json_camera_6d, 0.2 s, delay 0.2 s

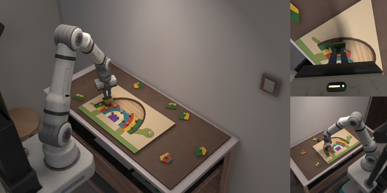R -208 1 1877, 3 77 64, 93 -26 26, 11. Base. Camera 2068, -3 -77 -64
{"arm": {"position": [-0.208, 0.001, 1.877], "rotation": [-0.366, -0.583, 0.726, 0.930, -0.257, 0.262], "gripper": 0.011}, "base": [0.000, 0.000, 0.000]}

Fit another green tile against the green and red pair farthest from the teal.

{"arm": {"position": [-0.209, 0.009, 1.883], "rotation": [-0.363, -0.584, 0.726, 0.931, -0.256, 0.259], "gripper": 0.000}, "base": [0.000, 0.000, 0.000]}
